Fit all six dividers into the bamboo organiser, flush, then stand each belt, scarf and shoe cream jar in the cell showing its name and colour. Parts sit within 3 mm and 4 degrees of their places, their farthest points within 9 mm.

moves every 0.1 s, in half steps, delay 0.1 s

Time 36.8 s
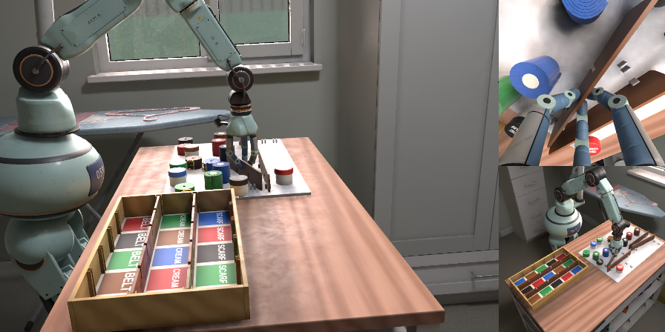C517 R490605592500600500592500540009t500488648i510507648m489507647e438473584

Rt500507497i493495496m506496497
Rt500518492i484489488m518489489
Rt500526485i475484478m527484479
Rt500527483i473481475m527483477
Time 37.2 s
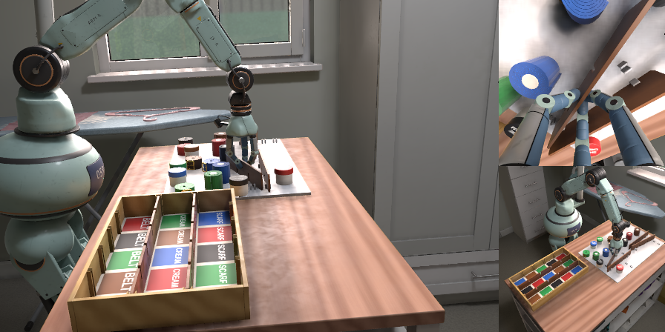C517 R490605592500600500592500540002t500490647i506506646m493506645e438473584

Ri472482474m526483477
hold
hold
R500482500
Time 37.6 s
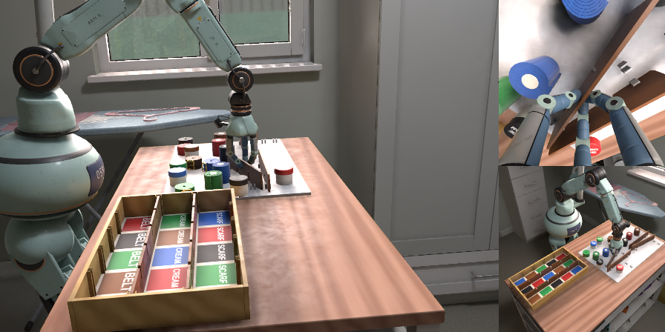C517 R490605592500600500592500540001t500491647i505506646m494506645e438473584

R500460500
R498432501
R501412494500498500500
R508420461500492500500
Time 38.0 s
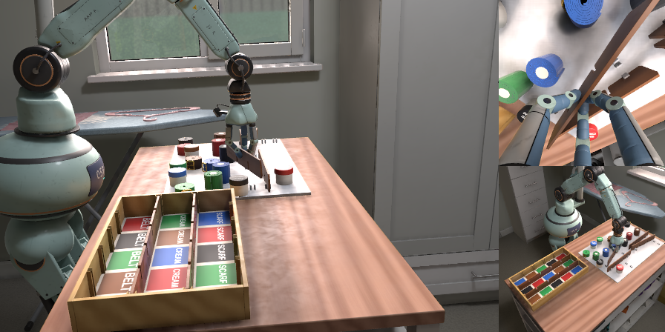C517 R490594592500600500592500540001t500491647i505506646m494506645e434468583

R517442427500488500500
R521470403500482500500
R522488394500476500500
R520498391498474501500
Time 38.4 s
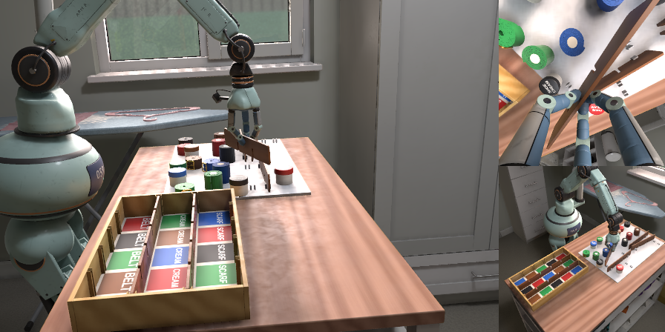C517 R494584576500600501587500550001t500491647i505506646m494506645e429461575

R517500391498474501500
R514500388500474500500
R510500389500474500500
R509498390499474498500
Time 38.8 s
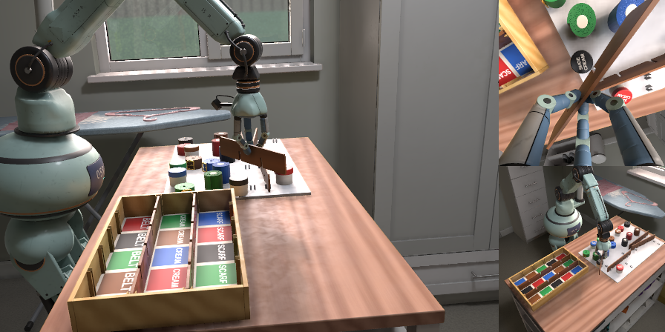C517 R497584551500600501575500566001t500491647i505506646m494506645e432464564

R504498391497474500500
R499500390497474500500
R494500388499474498500
R490500389500474500500
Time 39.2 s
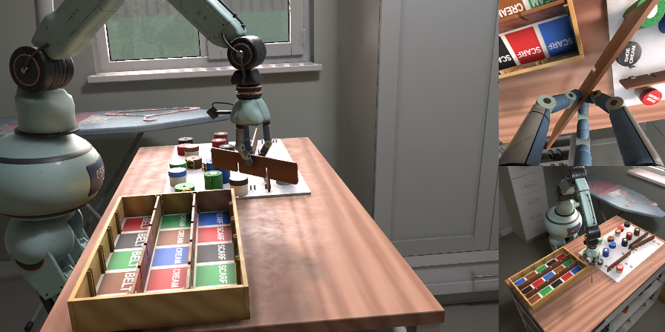C517 R497583527500600501560500580001t500491647i505506646m494506645e432468552

R486498390500474500500
R481500391497474500500
R478498393497474500500
R471498394500474500500
